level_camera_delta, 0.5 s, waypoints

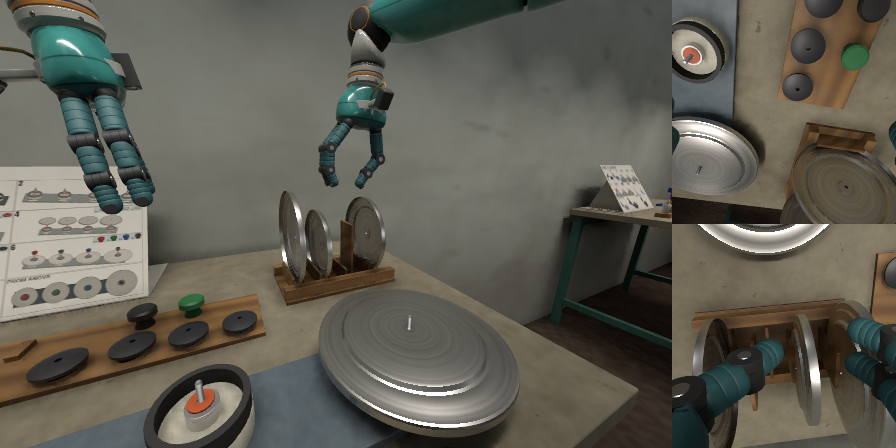R 35 25 439, -8 100 -4, -92 -9 -38, 38, tips 0 -9 145, 12 46 147, -12 46 146. L -229 26 280, 18 98 9, -52 1 85, 126, tips 0 75 145, 12 -74 147, -12 -74 147. Base. Head -24 14. Camera 261, 0 24 97, 100 0 0

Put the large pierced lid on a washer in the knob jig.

R500500500500500500501t500500500i500500500m500500500 L500500499500501500500t500501500i500500500m500500500 B585561499 E500500
